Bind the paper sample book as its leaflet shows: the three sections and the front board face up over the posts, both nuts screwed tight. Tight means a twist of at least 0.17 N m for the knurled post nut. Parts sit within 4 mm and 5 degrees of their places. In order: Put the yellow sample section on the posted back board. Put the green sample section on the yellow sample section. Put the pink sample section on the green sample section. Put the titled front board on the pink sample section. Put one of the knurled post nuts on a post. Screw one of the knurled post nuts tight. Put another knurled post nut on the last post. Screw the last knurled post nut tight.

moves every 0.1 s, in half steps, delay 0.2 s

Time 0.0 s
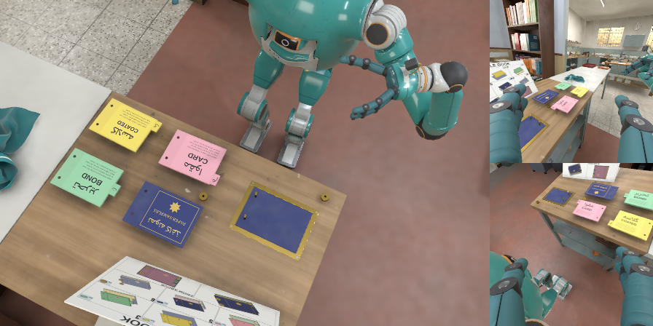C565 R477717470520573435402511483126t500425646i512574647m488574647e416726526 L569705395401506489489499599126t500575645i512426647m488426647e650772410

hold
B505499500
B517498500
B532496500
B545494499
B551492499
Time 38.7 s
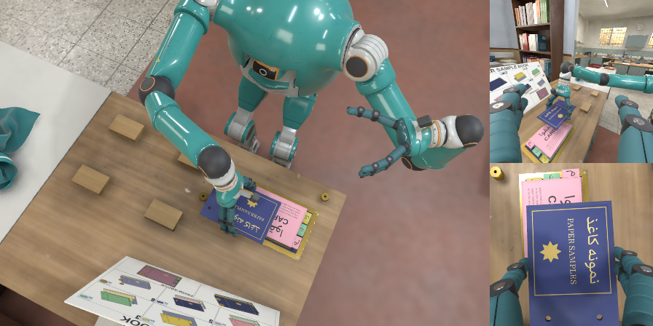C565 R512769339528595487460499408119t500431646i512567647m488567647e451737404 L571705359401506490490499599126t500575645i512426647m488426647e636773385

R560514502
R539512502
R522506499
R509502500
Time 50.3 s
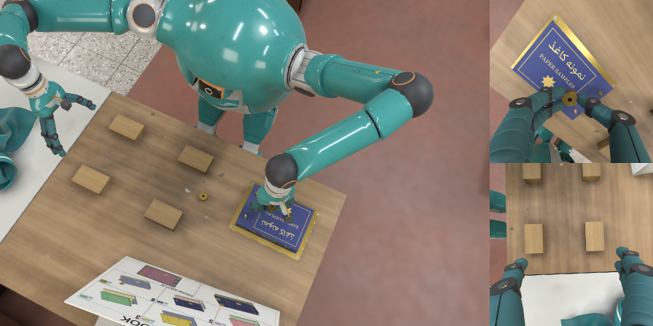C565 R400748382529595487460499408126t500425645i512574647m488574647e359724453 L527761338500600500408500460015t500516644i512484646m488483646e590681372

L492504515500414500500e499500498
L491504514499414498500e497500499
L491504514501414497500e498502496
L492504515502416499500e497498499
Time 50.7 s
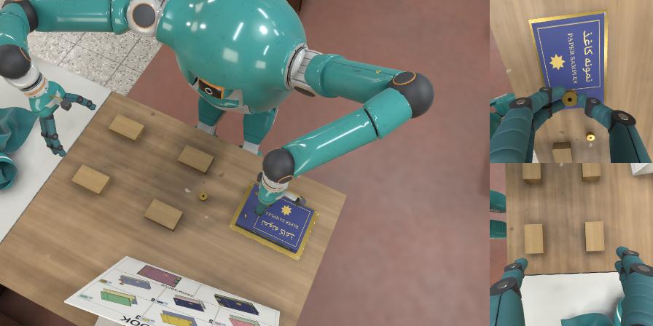C565 R400748382529595487460499408126t500425645i512574647m488574647e359724453 L525762341500600500451500413015t500516644i512484646m488483646e590680372

L492506515500416500500e499500498
L492508515499414498500e496500497
L492508515500414500500e498502496
L491508514500414500500e496498497
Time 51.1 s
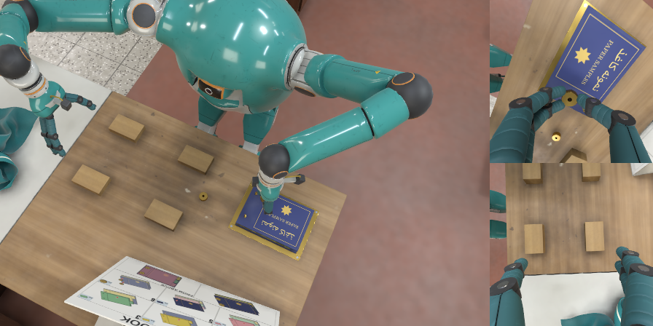C565 R400748382529595487460499408126t500425645i512574647m488574647e359724453 L523763345500600500514500401015t500516644i512484646m488483646e589680371

L491508514500414500500e496500497
L492508515499414498500e495500498
L492508515500416500500e495504496
L491506514500420500500e495496498
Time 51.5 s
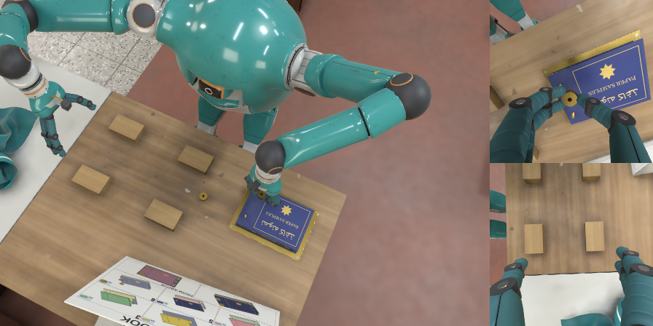C565 R400748382529595487461499408126t500425645i512574647m488574647e359724453 L521765348500600500572500430015t500516644i512484646m488483646e588680371

L495506512500438500500
L497504506500460500500
L499502503500480500500
hold
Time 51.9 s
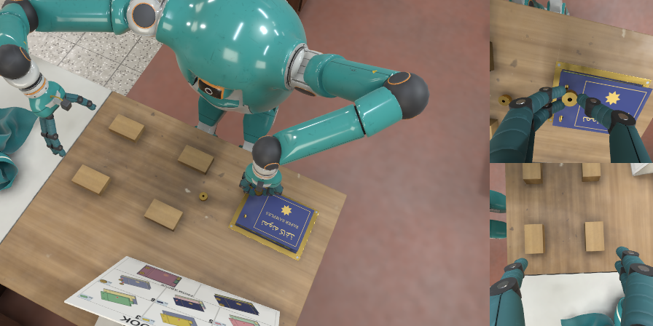C565 R400748382529595487460499408126t500425645i512574647m488574647e359724453 L520766351500600500597500475015t500516644i512484646m488483646e586679371

hold
hold
E509502
E532509
L500500500500498500500 E565518
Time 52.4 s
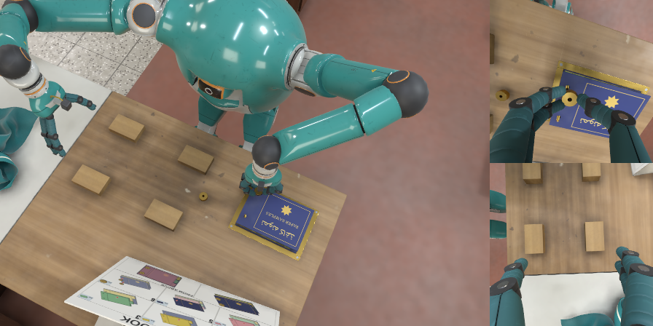C565 R400748382529595487460499408126t500425645i512574647m488574647e359724453 L520767351500600500598500481015t500516644i512484646m488483646e586679371

E592526
E605530
E596528
E569520
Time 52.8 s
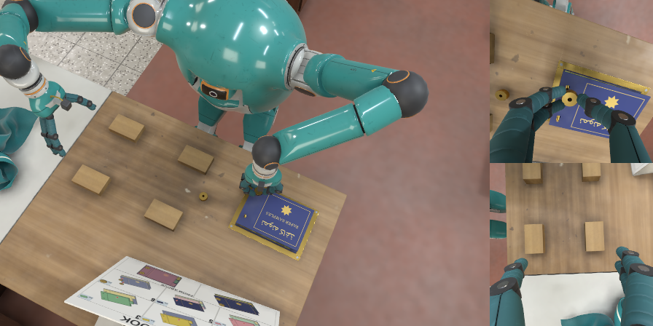C565 R400748382529595487460499408126t500425645i512574647m488574647e359724453 L520767351500600500598500482015t500516644i512484646m488483646e586679371

hold
hold
Lt500489496i500507498
hold
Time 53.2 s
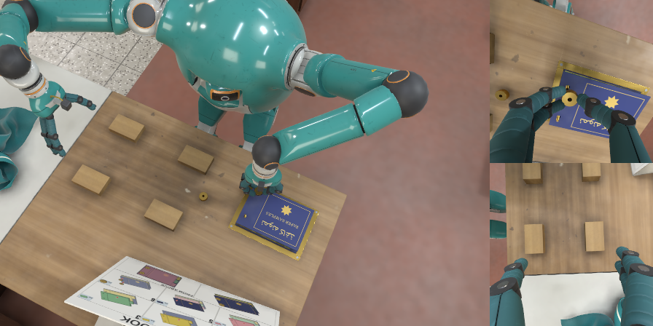C565 R400748382529595487460499408126t500425645i512574647m488574647e359724453 L520767351500600500598500482015t500516644i512484646m488483646e586679371

hold
hold
hold
L498504502
